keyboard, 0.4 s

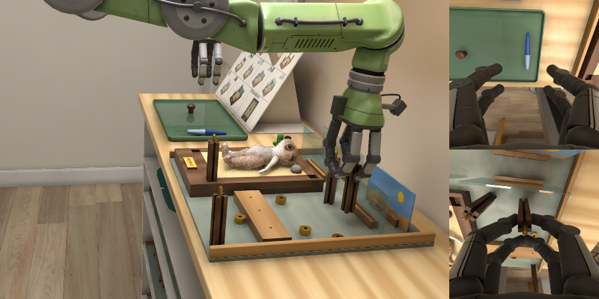R 236 347 881, -8 100 -3, 36 0 -93, 10, tips 19 -12 145, 18 14 146, -18 4 145, -18 -5 145. L -30 294 1347, -1 100 -1, 24 -1 -97, 65, tips 19 41 147, 18 -40 147, -18 -40 147, -18 40 147. Base. Camera 455, 2 34 94, 100 -7 0

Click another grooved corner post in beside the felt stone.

R> a45 r14 w52 e2 x10
